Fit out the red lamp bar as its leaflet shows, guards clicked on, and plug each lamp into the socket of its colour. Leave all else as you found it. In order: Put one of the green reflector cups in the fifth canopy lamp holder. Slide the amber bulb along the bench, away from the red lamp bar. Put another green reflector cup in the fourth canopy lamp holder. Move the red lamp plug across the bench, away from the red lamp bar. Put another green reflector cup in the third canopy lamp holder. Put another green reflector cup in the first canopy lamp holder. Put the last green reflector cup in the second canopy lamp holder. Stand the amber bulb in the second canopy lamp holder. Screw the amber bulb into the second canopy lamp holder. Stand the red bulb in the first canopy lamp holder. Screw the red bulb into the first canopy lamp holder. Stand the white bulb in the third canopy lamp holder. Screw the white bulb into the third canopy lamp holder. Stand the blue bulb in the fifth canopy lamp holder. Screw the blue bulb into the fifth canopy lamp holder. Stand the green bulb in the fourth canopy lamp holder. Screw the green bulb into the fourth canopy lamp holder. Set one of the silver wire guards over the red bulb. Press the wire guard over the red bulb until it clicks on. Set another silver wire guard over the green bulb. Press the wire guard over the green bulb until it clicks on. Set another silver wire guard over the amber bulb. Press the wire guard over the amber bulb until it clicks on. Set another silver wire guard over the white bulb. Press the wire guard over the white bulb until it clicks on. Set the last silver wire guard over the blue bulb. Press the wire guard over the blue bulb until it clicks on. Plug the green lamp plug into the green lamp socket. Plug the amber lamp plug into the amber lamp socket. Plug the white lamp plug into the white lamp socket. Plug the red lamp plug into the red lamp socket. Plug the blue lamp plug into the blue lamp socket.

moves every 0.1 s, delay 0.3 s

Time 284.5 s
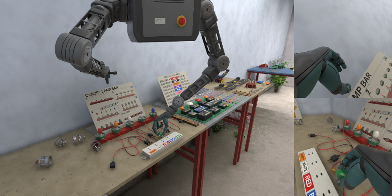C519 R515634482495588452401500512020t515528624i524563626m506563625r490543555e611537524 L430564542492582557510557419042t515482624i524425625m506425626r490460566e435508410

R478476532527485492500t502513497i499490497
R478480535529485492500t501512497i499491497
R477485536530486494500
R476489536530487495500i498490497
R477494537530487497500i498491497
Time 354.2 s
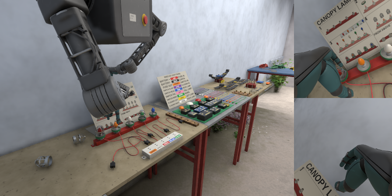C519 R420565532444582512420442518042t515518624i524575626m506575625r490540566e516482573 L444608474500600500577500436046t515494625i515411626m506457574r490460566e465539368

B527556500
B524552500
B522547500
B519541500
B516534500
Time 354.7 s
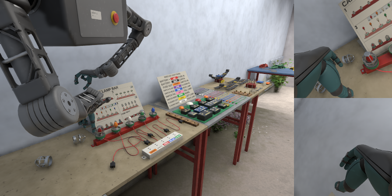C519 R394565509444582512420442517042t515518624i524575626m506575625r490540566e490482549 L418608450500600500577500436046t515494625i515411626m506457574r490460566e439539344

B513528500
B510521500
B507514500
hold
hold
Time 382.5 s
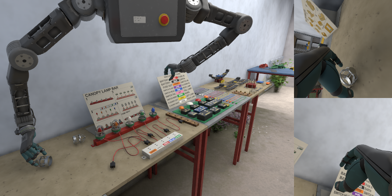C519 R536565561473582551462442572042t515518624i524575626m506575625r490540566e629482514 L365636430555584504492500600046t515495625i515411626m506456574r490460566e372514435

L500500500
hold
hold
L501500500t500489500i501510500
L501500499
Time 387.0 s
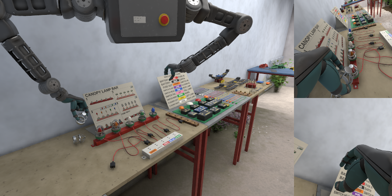C519 R536565561473582551462442572042t515518624i524575626m506575625r490540566e629482514 L410596467525596489458500409029t514484624i514424625m506455563r489457555e356468434

L524501519499466489500
L524501519501466490500
L525501518502465490500
L526501518503465490500
L526502518505466491500
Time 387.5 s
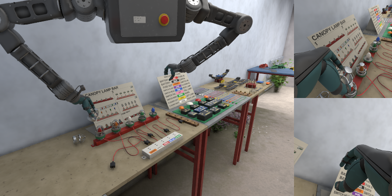C519 R536565561473582551462442572042t515518624i524575626m506575625r490540566e629482514 L423596478544589506514500401029t514484624i514424625m506455563r489457555e357478431

L527502519506466492500
L528502518507466492500e532551488
L528501519508466493500
L529501519509467494500
L530502520510466495500
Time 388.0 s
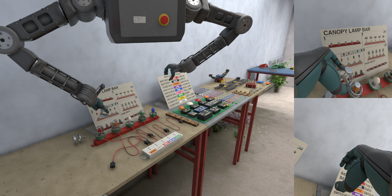C519 R536565561473582551462442572042t515518624i524575626m506575625r490540566e629482514 L436597489545580541568500426029t514484624i514424625m506455563r489457555e366499425

L532505522510467496500
L535508525510468498500
L538511527510469499500e582546511
L538513527509472499500e581538519
L535513526508477500500e572528524
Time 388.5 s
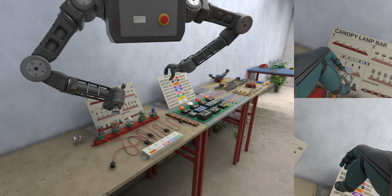C519 R536565561473582551462442572042t515518624i524575626m506575625r490540566e629482514 L450598500518567572597500475029t514484624i514424625m506455563r489457555e392525420

L528512521505482500500
L520509515503488500500
L512505510502493500500
L504502504
L501501501
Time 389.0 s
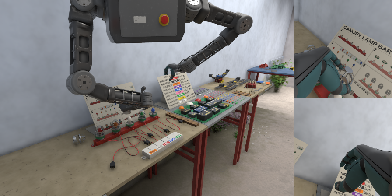C519 R536565561473582551462442572042t515518624i524575626m506575625r490540566e629482514 L465603513486556582599500517029t514484624i514424625m506455563r489457555e429542429

hold
hold
L500506501
L500514501
L500523502
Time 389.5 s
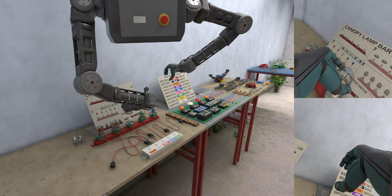C519 R536565561473582551462442572042t515518624i524575626m506575625r490540566e629482514 L467604514483555582598500521029t514484624i514424625m506455563r489457555e435543432

L500528502
L500526502498500500500
L500520502495500499500e505502510
L500513503491500498500
L499508505488500497500
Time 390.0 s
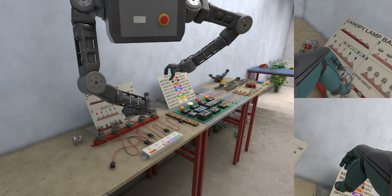C519 R536565561473582551462442572042t515518624i524575626m506575625r490540566e629482514 L467614515483555582598500520029t514484624i514424625m506455563r489457555e438544435

L499507504489500497500
L499510503492500498500
L499511503497500500500
L500509502502500501500
L501507499507501502500
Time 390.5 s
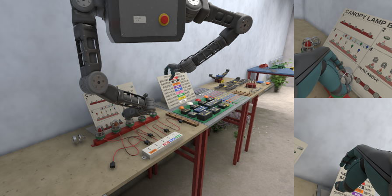C519 R536565561473582551462442572042t515518624i524575626m506575625r490540566e629482514 L466620516485567572598500521029t514484624i514424625m506455563r489457555e440545438

L501506496511500502500
L501505495512500502500
L500504496510500502500
L500502497506500501500
hold
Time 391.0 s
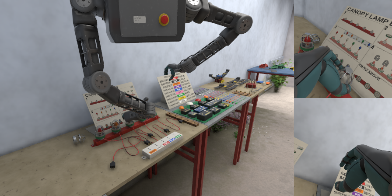C519 R536565561473582551462442572042t515518624i524575626m506575625r490540566e629482514 L466624516483560578598500521029t514484624i514424625m506455563r489457555e442545440

hold
Lt501484497i503516497
Lt500494499i501506499
Lt500501500i500499500
Lt500503500i499497500
Lt500505500i499495500
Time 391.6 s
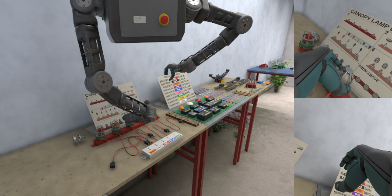C519 R536565561473582551462442572042t515518624i524575626m506575625r490540566e629482514 L467625515483554582598500521029t514484624i514424625m506455563r489457555e444545442

Lt500511500i500487500m500501505r500502505
Lt501509500i501490500m500502507r501501505
Lt501505500m500501509r500500507
Lr500501506
Lm500499504r500501505
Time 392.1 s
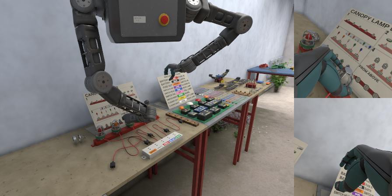C519 R536565561473582551462442572042t515518624i524575626m506575625r490540566e629482514 L467625515483554582598500521039t514490624i514418625m506456564r489458556e444545442

L500500500499500500500t500499500
L500496501495501499500
L500491501489503498500m500500501e484500489
L499484502480506497500e476498483
L498479503472508496500e476497482
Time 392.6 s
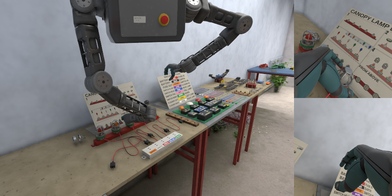C519 R536565561473582551462442572042t515518624i524575626m506575625r490540566e629482514 L467625515483554582598500521047t515495624i515411625m506456573r490459565e444545442

L497476505468510496500e480496486
L496477507467512498500e485499495
L491482509467516500500e485501504
L486488510469520502500e483502511
L482493511472522503500e483502514
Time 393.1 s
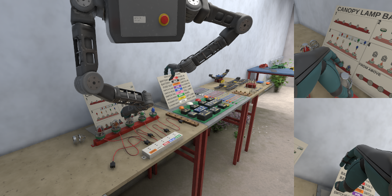C519 R536565561473582551462442572042t515518624i524575626m506575625r490540566e629482514 L466618516494581558599500511046t515495624i515411625m506456574r490459565e434544434

L482497511476521504500e492502510
L486499509482517504500e498502507
L491499505488511503500
L495499502494506502500
hold
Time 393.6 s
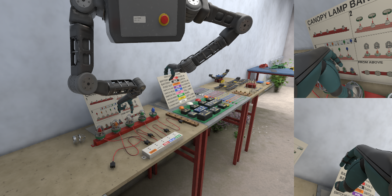C519 R536565561473582551462442572042t515518624i524575626m506575625r490540566e629482514 L460613519502599511598500479046t515495624i515411625m506456574r490459565e427545438

L500501500
hold
hold
hold
L499502501
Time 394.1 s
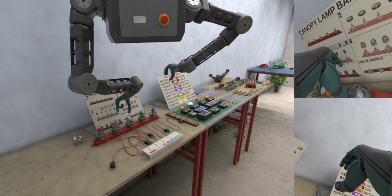C519 R536565561473582551462442572042t515518624i524575626m506575625r490540566e629482514 L457613519500600499595500469046t515495624i515411625m506456574r490459565e427545440

L499504502
L498508502
L497510502
L497510502
L497510502
L498513500
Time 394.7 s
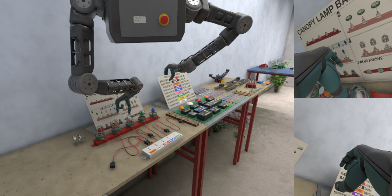C519 R536565561473582551462442572042t515518624i524575626m506575625r490540566e629482514 L457614520500600500595500469046t515495624i515411625m506456574r490459565e427545441

L497515499t502495501
L498517498t505494501
L498517497t507492501
L499517495t509490501
Lt510488502
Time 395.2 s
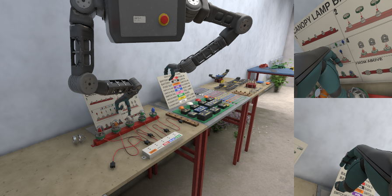C519 R536565561473582551462442572042t515518624i524575626m506575625r490540566e629482514 L456616522503600500595497469051t510500623i515411625m506456574r490459565e427545441

Lt511487501
Lt512485501
Lt513484501
L499514495t507490501i500504500
L499512496t505492501
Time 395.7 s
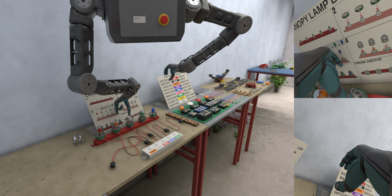C519 R536565561473582551462442572042t515518624i524575626m506575625r490540566e629482514 L455617522506600499595494468053t509501623i515411625m506456574r490459565e426545441

L499508496i500504500
L499502496
L497492495501500507500
L493481494500502506500t503496501i500501500e503497487
L487471492499505504500t501494501i500506500m500500499e501494478
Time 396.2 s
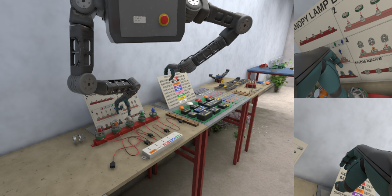C519 R536565561473582551462442572042t515518624i524575626m506575625r490540566e629482514 L455617522506600499595494468050t511500624i515415625m506456574r490459565e426545441

L481468487498507503500t501488500i501513499m500500497r500500497e495491471
L472470483497510503500t500498500i500502500m499500500r500500501e480488472
L465474478495512503500t500500499i500494500m500500501e466485474
L459481474495513503500
L454489471495513504500
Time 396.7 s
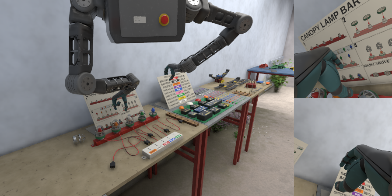C519 R536565561473582551462442572042t515518624i524575626m506575625r490540566e629482514 L451607518500600497593499463037t515491625i515421625m506456573r490459565e426543433

L452496469495514504500
L451499468494514504500
L451501468495514504500
L452504469495513504500
L455510471496513504500
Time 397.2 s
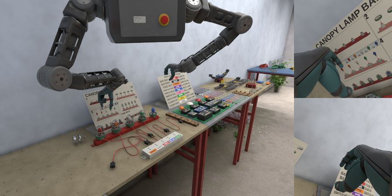C519 R536565561473582551462442572042t515518624i524575626m506575625r490540566e629482514 L430598504492599489582500443039t515490624i515416625m506456574r490459566e404532420

L460518474496512504500
L466527476496511504500
L471536480497510504500
L477539484498509504500
L483537488498508503500
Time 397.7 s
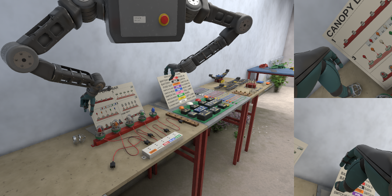C519 R536565561473582551462442572042t515518624i524575626m506575625r490540566e629482514 L406602489482597484567500426040t515491624i515416625m506456574r490459566e381511414

L489530492498506502500
L493521496499504501500
L496512497
hold
hold
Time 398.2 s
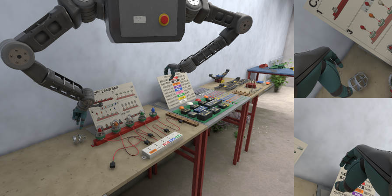C519 R536565561473582551462442572042t515518624i524575626m506575625r490540566e629482514 L395619481474595483555500417040t515491624i515416625m506456574r490459566e380511415

hold
hold
L501505501
L502510502500500501500
L503517503
L502522503
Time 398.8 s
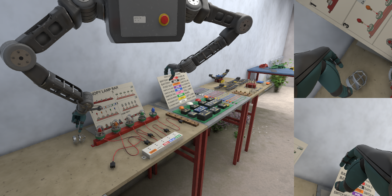C519 R536565561473582551462442572042t515518624i524575626m506575625r490540566e629482514 L394622481474595483554500416040t515491624i515416625m506456574r490459566e381511415

L500524502
L499522501
L498519499499500500500
L498517498
L498513498
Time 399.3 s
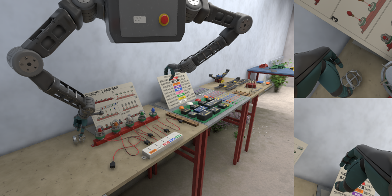C519 R536565561473582551462442572042t515518624i524575626m506575625r490540566e629482514 L395630482473595483554500416040t515491624i515416625m506456574r490459566e386518416

L499509499
hold
L499502500
hold
L500500500
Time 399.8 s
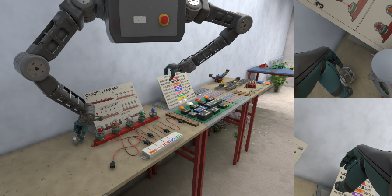C519 R536565561473582551462442572042t515518624i524575626m506575625r490540566e629482514 L394638481473595482554500416040t515491624i515416625m506456574r490459566e389522418

hold
hold
Lt500493500i500506500
Lt500487500i500512500
Li500512500
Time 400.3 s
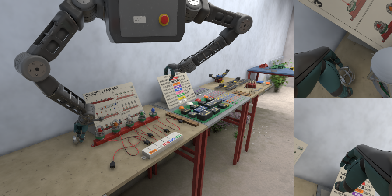C519 R536565561473582551462442572042t515518624i524575626m506575625r490540566e629482514 L394638481473595482554500416040t515491624i515416625m506456574r490459566e389522418

Lt500496500i500503500r500500499
Lt501490499i501510499m500500497r500500497
Lt502482497i502517497
Lt502481496i502519496m500500497r500500497
Lt501478496i502521496m500500497r500500497
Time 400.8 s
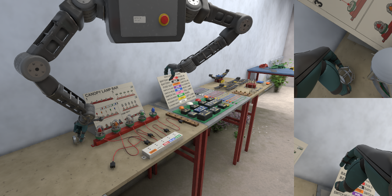C519 R536565561473582551462442572042t515518624i524575626m506575625r490540566e629482514 L394638481473595482554500416030t515484624i515422626m506456574r490459566e389522418

Lm500500497
Lm500500497r500500497
Lm500500497r500499497
hold
Li503521496m500500497r500499497
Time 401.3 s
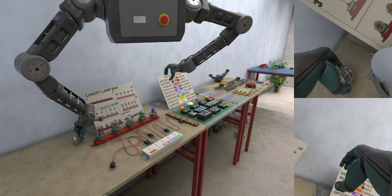C519 R536565561473582551462442572042t515518624i524575626m506575625r490540566e629482514 L394638481473595482554500416028t515483624i515423625m506456569r490459561e389522418

hold
L500499500m500500497r500499498
L500497500
L500493500
L500488500m500499499r500499499
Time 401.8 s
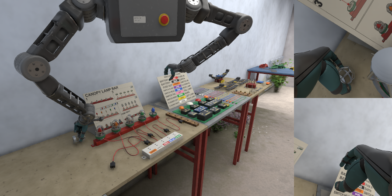C519 R536565561473582551462442572042t515518624i524575626m506575625r490540566e629482514 L394638481473595482554500416028t515483624i516423625m506456565r490458557e389522418

L501483497
L504478492
L508475483
L511473475
L515473466
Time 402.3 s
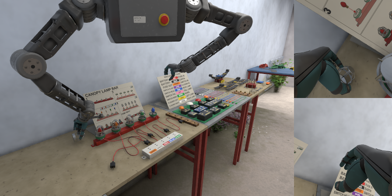C519 R536565561473582551462442572042t515518624i524575626m506575625r490540566e629482514 L394633481473595482554500416029t515483624i516423625m506455563r490457556e387519417

L518473458
L521473454
L521473453
L519476457
L516480463
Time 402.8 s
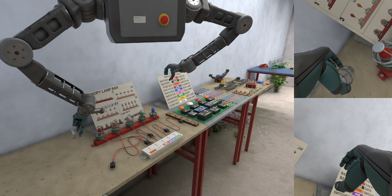C519 R536565561473582551462442572042t515518624i524575626m506575625r490540566e629482514 L402619465473595483554500416029t515483624i516423625m506455563r490456556e382508410

L512485473e497489496
L508490482t503479496e496494501
L504495490e496498503
L502498495
hold
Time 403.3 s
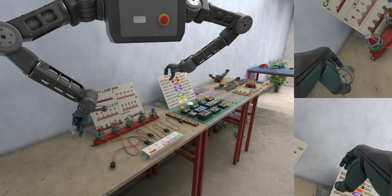C519 R536565561473582551462442572042t515518624i524575626m506575625r490540566e629482514 L410609447473595483554500416029t515483624i516423625m506455563r490456556e379498405

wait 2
B501498500
B504491500
B509480500
B514468500
B519457500
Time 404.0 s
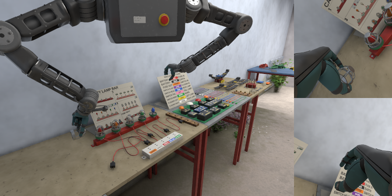C519 R536565561473582551462442572042t515518624i524575626m506575625r490540566e629482514 L411608445473595483554500416029t516483625i516423625m506455563r490456556e378497406

B524449500
B527442500
B528438500
Lt500478496 B529436500
B530436500
